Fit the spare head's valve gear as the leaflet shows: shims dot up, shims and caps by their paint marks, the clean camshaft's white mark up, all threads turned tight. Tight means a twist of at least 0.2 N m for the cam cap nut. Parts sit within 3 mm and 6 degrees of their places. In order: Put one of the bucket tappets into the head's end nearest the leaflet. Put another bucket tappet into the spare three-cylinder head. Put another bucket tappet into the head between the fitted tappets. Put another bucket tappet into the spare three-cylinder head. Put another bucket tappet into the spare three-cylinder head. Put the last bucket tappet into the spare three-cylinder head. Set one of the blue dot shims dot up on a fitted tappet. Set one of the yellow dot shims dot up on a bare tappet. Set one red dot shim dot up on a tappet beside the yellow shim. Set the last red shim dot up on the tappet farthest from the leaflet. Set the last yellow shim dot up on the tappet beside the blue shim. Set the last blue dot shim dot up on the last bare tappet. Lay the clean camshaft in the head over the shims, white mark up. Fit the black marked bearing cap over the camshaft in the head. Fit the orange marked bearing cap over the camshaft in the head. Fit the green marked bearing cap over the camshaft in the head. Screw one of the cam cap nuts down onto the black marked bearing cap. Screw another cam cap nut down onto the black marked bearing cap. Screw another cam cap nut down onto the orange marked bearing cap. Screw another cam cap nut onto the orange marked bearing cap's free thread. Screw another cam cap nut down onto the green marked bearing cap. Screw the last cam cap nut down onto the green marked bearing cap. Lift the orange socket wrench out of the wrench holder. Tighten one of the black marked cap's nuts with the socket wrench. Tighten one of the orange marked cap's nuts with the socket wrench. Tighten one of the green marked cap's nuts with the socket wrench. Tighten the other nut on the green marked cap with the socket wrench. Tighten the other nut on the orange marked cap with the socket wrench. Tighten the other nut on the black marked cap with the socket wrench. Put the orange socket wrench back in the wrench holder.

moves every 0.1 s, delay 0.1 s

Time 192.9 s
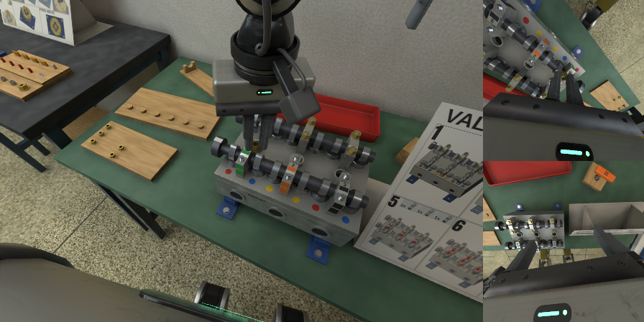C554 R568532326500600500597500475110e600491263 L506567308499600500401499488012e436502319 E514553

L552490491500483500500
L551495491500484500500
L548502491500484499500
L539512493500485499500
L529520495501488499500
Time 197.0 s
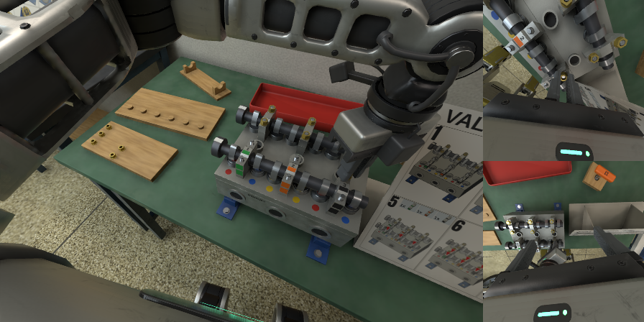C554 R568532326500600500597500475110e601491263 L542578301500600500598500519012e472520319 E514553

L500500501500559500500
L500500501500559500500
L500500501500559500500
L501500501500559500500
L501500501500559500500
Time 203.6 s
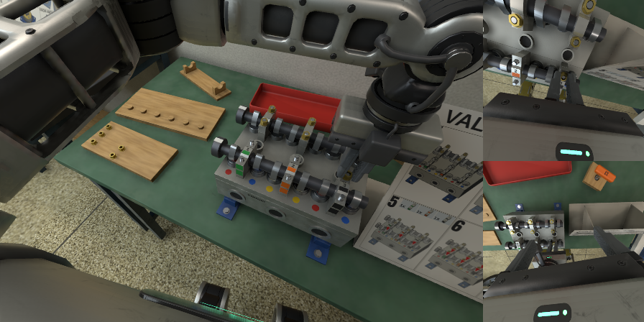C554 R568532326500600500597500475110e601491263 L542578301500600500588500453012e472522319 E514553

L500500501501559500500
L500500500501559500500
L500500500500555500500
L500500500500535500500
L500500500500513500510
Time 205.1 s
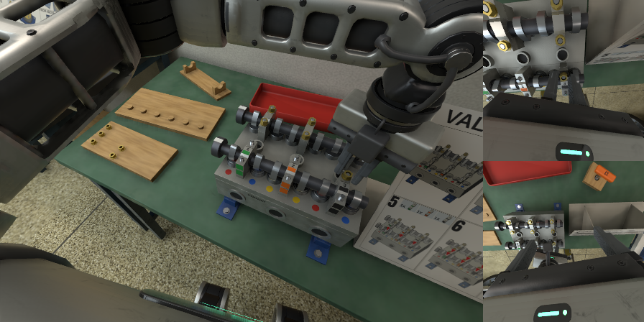C554 R568532326500600500597500475110e601491263 L542578301500600500579500439019e472522319 E514553

L500500500500442500500
L500500500500441500500
L500500500500441500500
L500500500500441499500
L500500500500441499500
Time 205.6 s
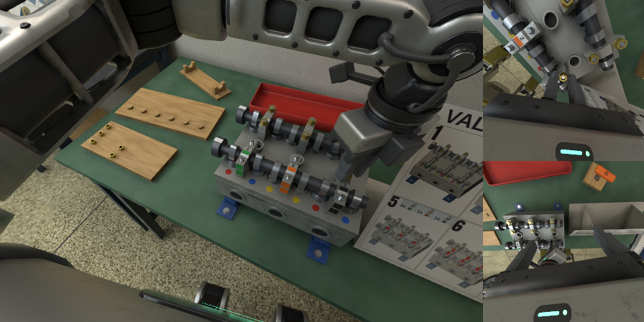C554 R568532326500600500597500475110e601491263 L542578301500600500591500541019e472520318 E514553

L500500500499441500500
L500500500499441500500
L500500500500442500500e501491498
L500500500500442500500
L500500500500441500500
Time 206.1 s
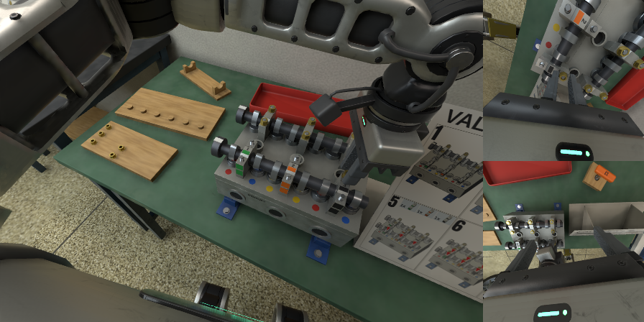C554 R568532326500600500597500475110e601491263 L542578301500600500506500600019e472517318 E514553

L500500500500441500500
L500500500500441500500
L500500500500441500500
L500500500500441500500
L500499500500442500500
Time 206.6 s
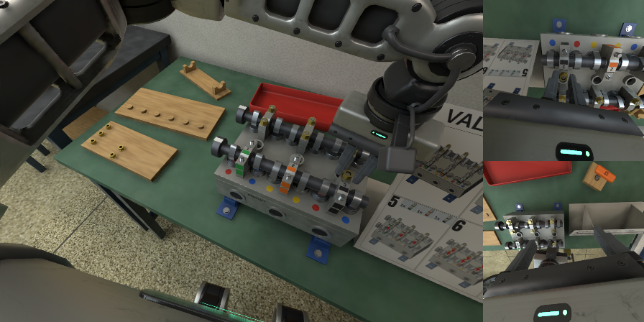C554 R568532326500600500597500475110e601491263 L542578301500600500414500551019e472513317 E514553

L500499500500442500500
L500500500500441500500
L500500500500445500500
L500500500500466500500
L500500500500487500500
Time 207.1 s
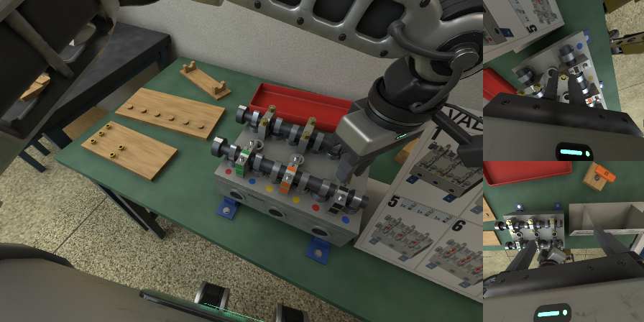C554 R567532326500600500597500475110e600491263 L542578301500600500412500453019e473508315 E514553

hold
hold
L500500500500501500489
hold
hold
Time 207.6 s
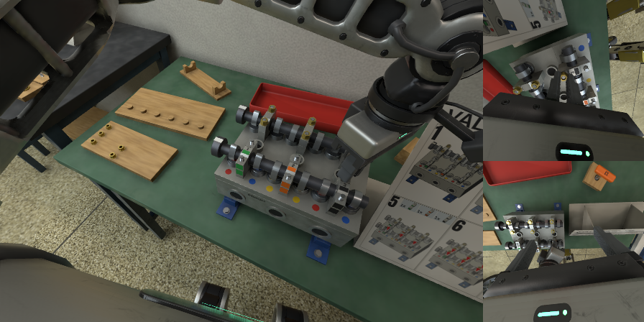C554 R567532326500600500597500475110e601491263 L542578301500600500414500449012e473508315 E514553

hold
L500500500500504500496
L500500500500524500500
L500500500500546500500
L500500500500556500500
L500500500500558500500
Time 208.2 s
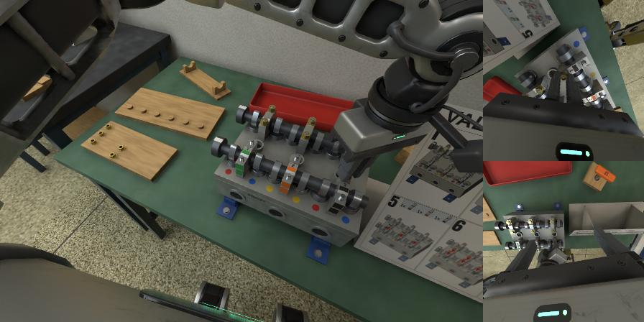C554 R568532326500600500597500475110e600491263 L542578301500600500402500481012e473510316 E514553

L500500500500559500500
L500500500500559500500
L500500500500559500500
L500500500500559500500
L500500500500559500500
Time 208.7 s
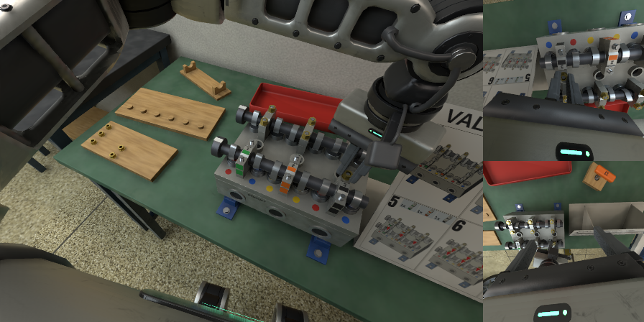C554 R568532326500600500597500475110e600491263 L542578301500600500438500578012e472514317 E514553

L500500500500558500500
L500500500500558500500e499503501
L500500500500559500500
L500500500500559500500
L500500500500559500500
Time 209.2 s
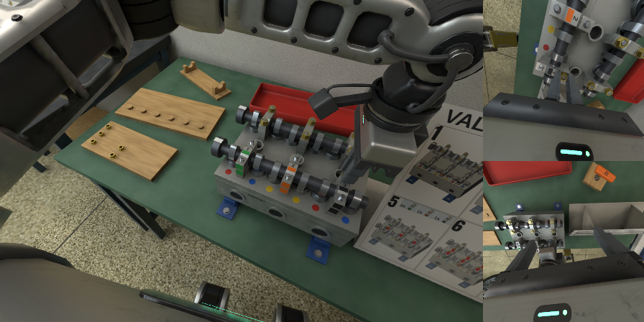C554 R567532326500600500597500475110e601491263 L542578301500600500540500591012e472518318 E514553

L500500500500559500500
L500500500500559500500
L500500500500559500500
L500500500500559500500
L500500500500558500500
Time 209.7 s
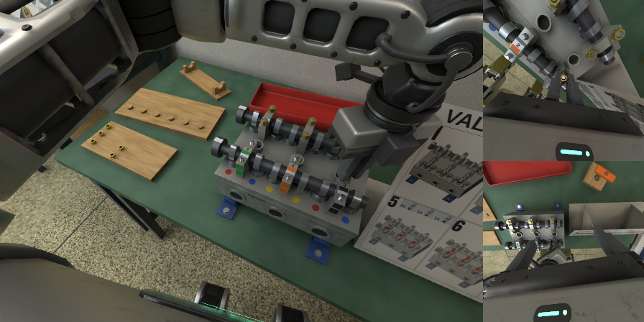C554 R567532326500600500597500475110e601491263 L542578301500600500600500506012e472521319 E514553

L500500500500558500500
L500500500500559500500
L500500500500559500500
L500500500500559500500
L500500500500555500500
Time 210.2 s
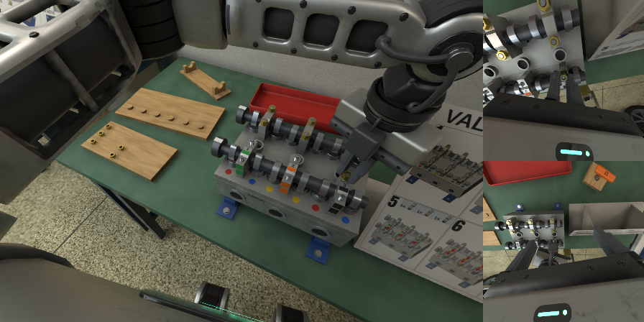C554 R568532326500600500597500475110e601491263 L542579301500600499552500414012e472523319 E514553

L500500500500535500500
L500500500500513500510
L500500500500502500507
hold
hold
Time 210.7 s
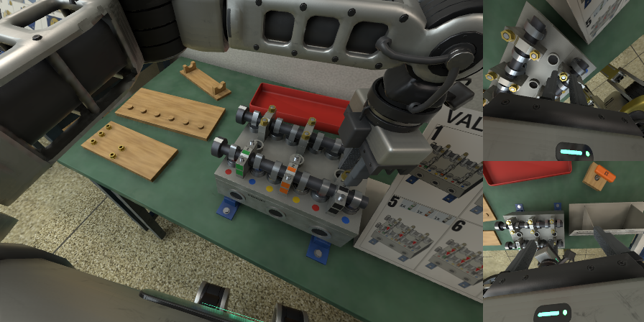C554 R568532326500600500597500475110e601491263 L542579301500600500501500400021e472524319 E514553

L500500500500496500500
L500500500500475500500
L500500500500454500500
L500500500500444500500
L500500501500441500500
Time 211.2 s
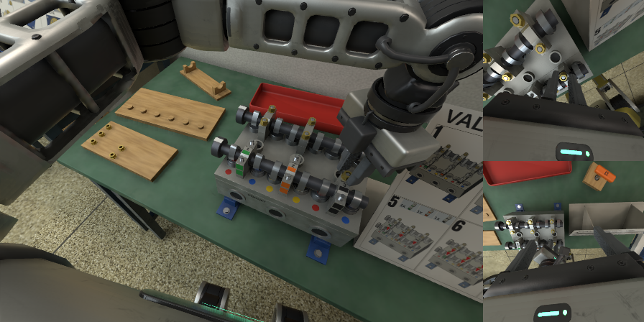C554 R568532326500600500597500475110e601491263 L542579301500600499535500406019e472524319 E514553

L500500501500441500500e498493500
L500500500500441500500
L500500499500441500500
L500500500500441500500
L500500500500442500500
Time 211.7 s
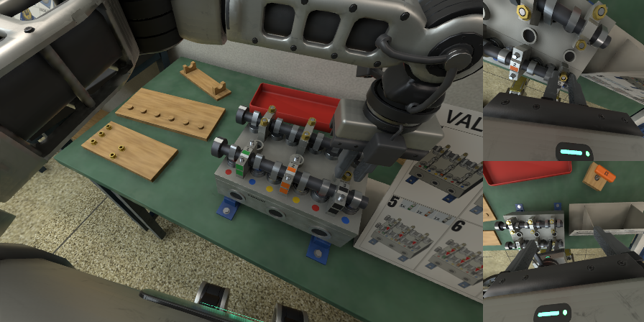C554 R567532326500600500597500475110e601491263 L542579301500600500599500488019e472521319 E514553

L500500500500442500500
L500500500500441500500
L500500500500441500500
L500500500500441500500
L500500500500441500500
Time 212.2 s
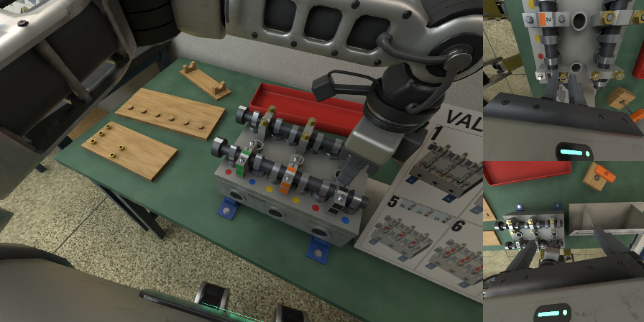C554 R568532326500600500597500475110e601491263 L542579301500600500556500583019e472519318 E514553

L500500500500442500500
L500500500500442500500
L500500500500441500500e502489497
L500500500500441500500
L500499500500441500500
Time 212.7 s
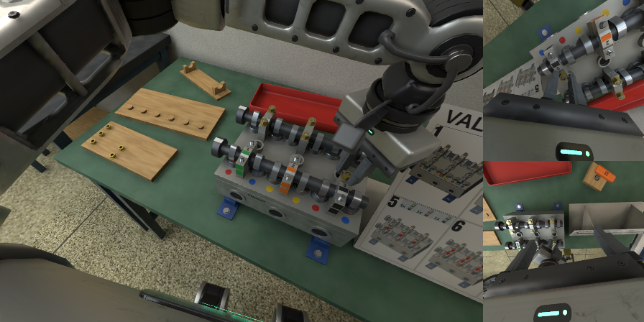C554 R568532326500600500597500475110e601491263 L542579301500600500453500588019e472515317 E514553

L500500500500441500500
L500500500500441500500
L500500500500442500500
L500500500500442500500
L500500500500445500500
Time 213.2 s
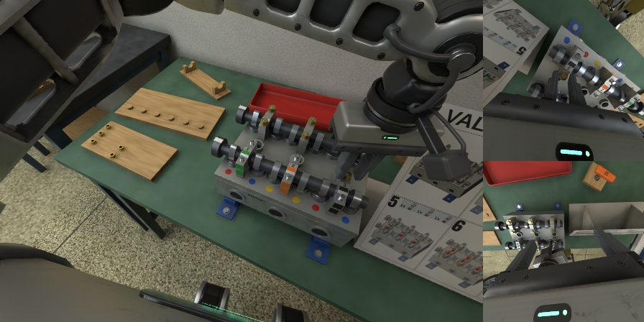C554 R568532326500600500597500475110e601491263 L542579301500600500400500499019e473510316 E514553

L500500500500465500500
L500500500500487500500
hold
hold
L500500500500501500489
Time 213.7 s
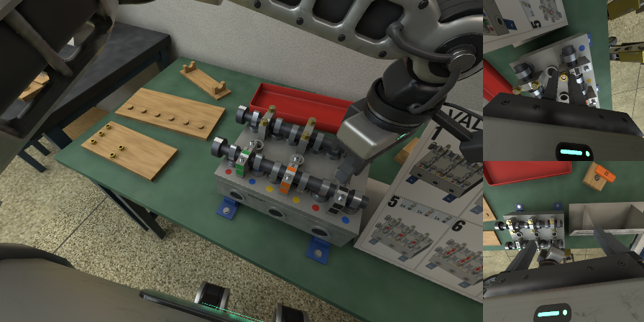C554 R567532326500600500597500475110e601491263 L542579301500600500414500448019e473508315 E514553

hold
hold
hold
L500500500500504500500
L500500500500524500496
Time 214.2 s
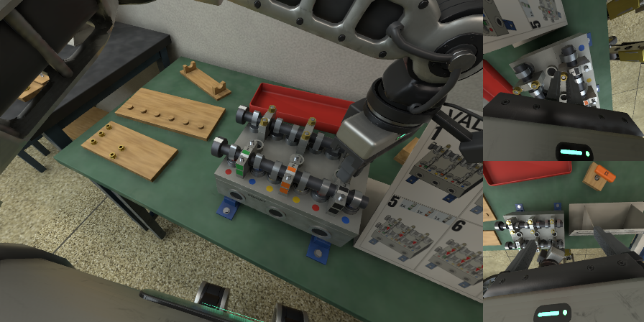C554 R567532326500600500597500475110e601491263 L542579301500600500414500449012e473508315 E514553

L500500500500546500500
L500500500500556500500
L500500500500558500500
L500500500500559500500
L500500500500559500500
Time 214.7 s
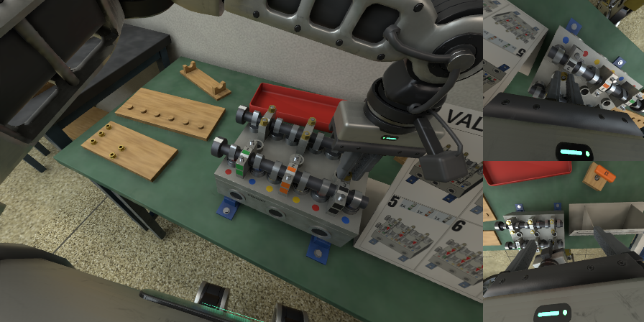C554 R567532326500600500597500475110e601491263 L542579301500600500403500524012e472512317 E514553

L500500500500559500500
L500500500500558500500
L500500500500558500500
L500500500500559500500
L500500500500559500500
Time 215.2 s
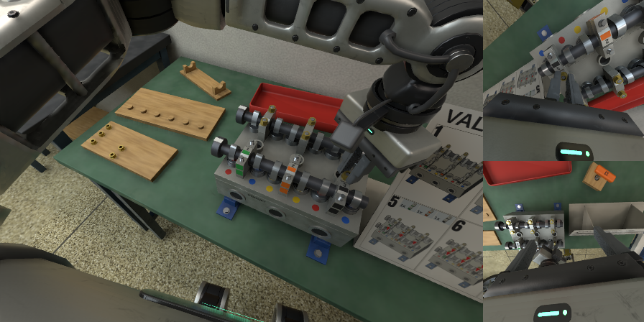C554 R568532326500600500597500475110e601491263 L542579301500600500476500597012e472516318 E514553

L500500500500559500500
L500500501500559500500
L500500501500559500500
L500500501500558500500
L500500501500558500500
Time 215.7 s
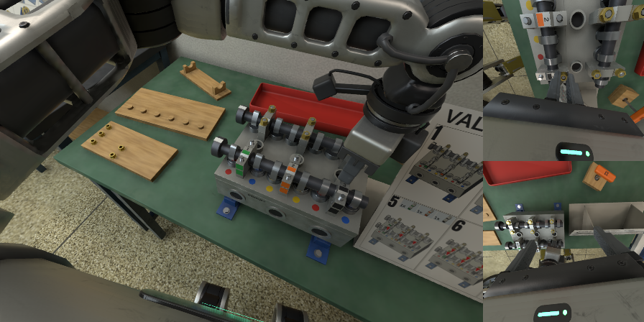C554 R568532326500600500597500475110e601491263 L542579301500600500576500565012e472520318 E514553

L500500501500559500500
L500500501500559500500
L500500501500559500500
L500500501500559500500
L500500501500558499500
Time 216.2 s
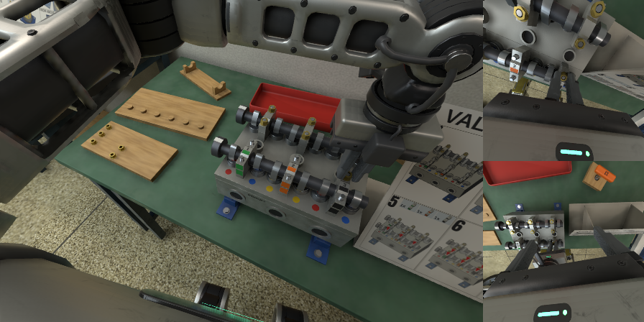C554 R568532326500600500597500475110e601491263 L542579301500600499593500463012e472522319 E514553

L501500501500558499500
L501500501500559500500
L501500501501555500500
L501500501501535500500
L501500500500513500510
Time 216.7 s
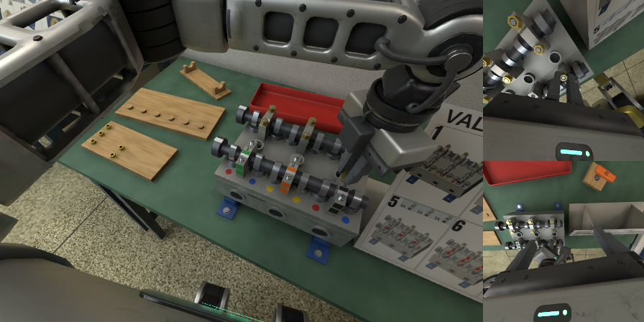C554 R568532326500600500597500475110e601491263 L542579301500600499513499401012e472524319 E514553

L501500500500502500506
L500500500
hold
L500500500500496500500
L500500500500478500500
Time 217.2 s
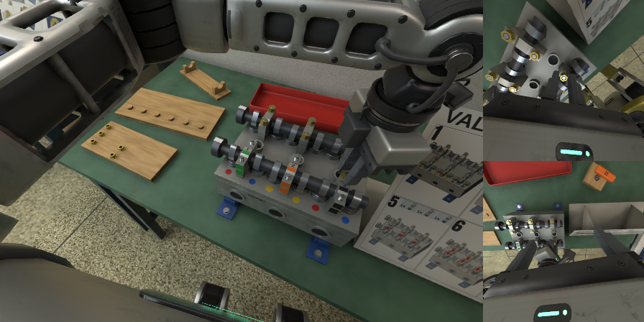C554 R568532326500600500597500475110e601491263 L542579301499600500501500400018e472524319 E514553

L500500500500458500500
L500500500500449500500e498493500
L500500500500448500500
L500500500500447500500
L500500499500447500500
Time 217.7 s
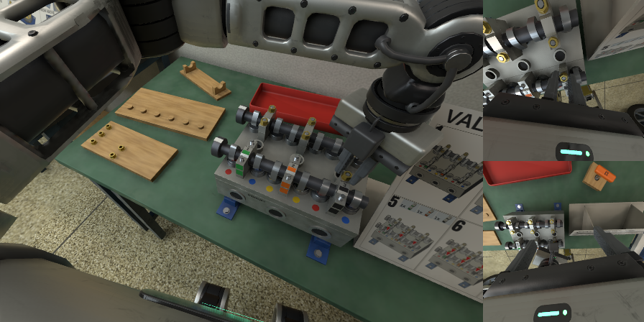C554 R568532326500600500597500475110e601491263 L542579301500600500566500425018e472522319 E514553

L500500500500447500500
L500500500500447500500
L500500500500447500500
L500500500500448500500
L500500500500448500500
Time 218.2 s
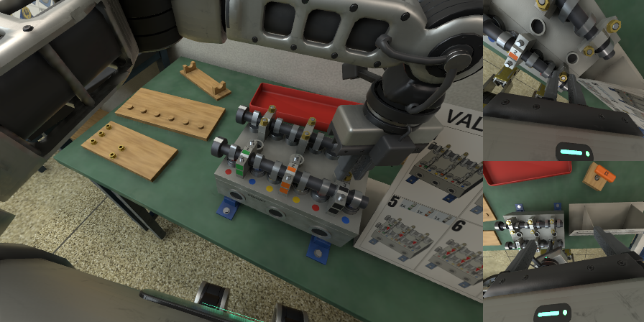C554 R568532326500600500597500475110e601491263 L542579301500600500599500513018e472520319 E514553

L500500500500447500500
L500500500500447500500
L500500500500447500500
L500500500500447500500
L500500500500451500500
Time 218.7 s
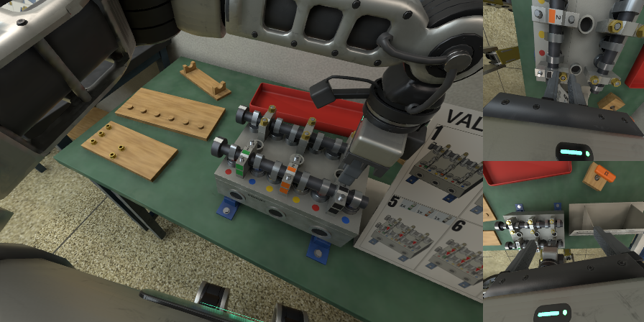C554 R568532326500600500597500475110e601491263 L542579301500600500544500590018e472518318 E514553

L500500500500469500500
hold
hold
L500500500500500500500
hold
L500500500500500500490
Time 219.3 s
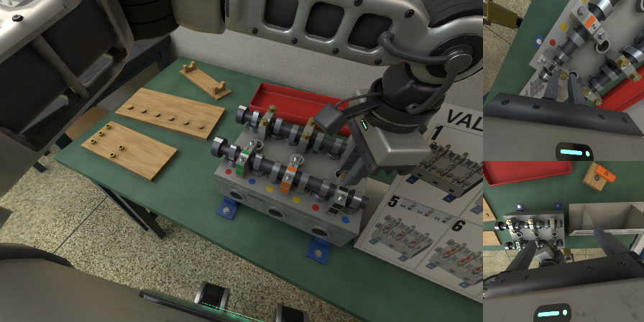C554 R567532326500600500597500475110e601491263 L542579301500600500498500600018e472517318 E514553

hold
hold
hold
L500500500500504500500
L500500500500522500496
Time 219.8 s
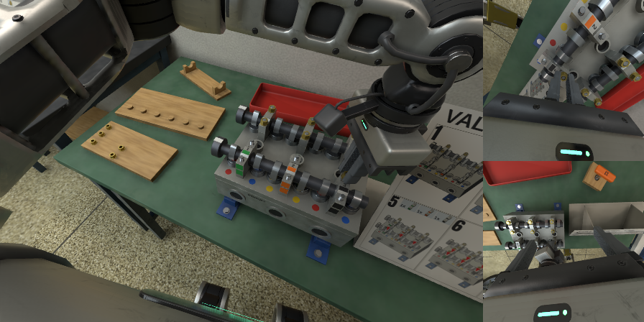C554 R568532326500600500597500475110e601491263 L542579301500600500499500600012e472517318 E514553

L500500500500541500500
L500500500500550500500
L500500501500553500500
L500500501500553500500
L500500501500553500500
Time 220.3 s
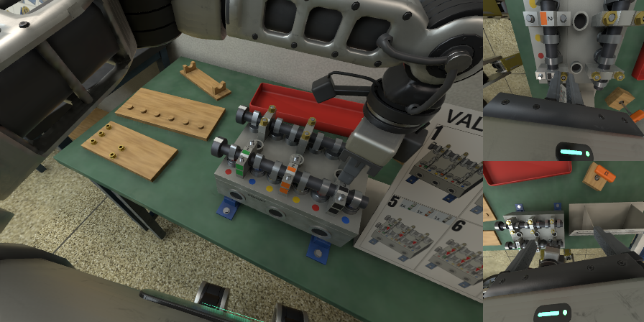C554 R568532326500600500597500475110e601491263 L542579301500600500571500570012e472519318 E514553

L500500501500553500500
L500500500500553500500
L500500500500552500500
L500500501500552500500
L500500501500553500500
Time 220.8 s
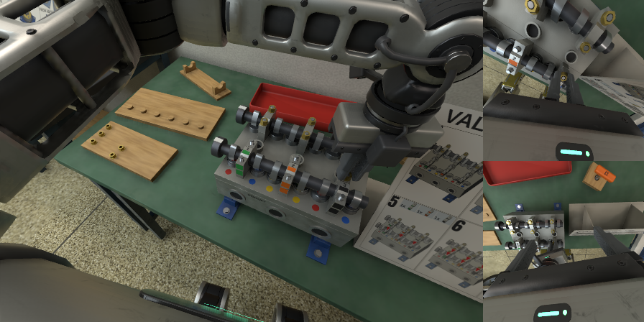C554 R568532326500600500597500475110e601491263 L542579301500600500598500481012e472522319 E514553

L500500501500553500500
L500500500500553500500
L500500500500553500500
L500500500500553500500
L500500500500549500500
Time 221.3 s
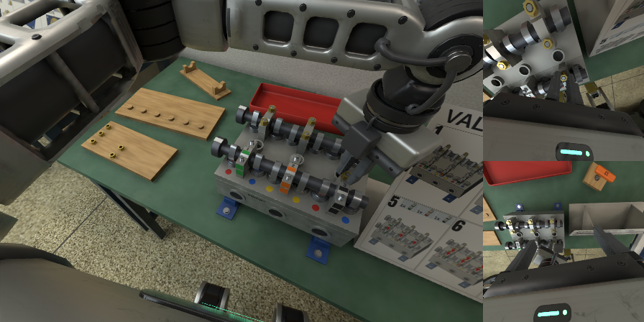C554 R568532326500600500597500475110e601491263 L542579301500600500538500408012e472524319 E514553

L500500500500531500500
hold
L500500500500502500500
hold
hold
L500500500500500500510
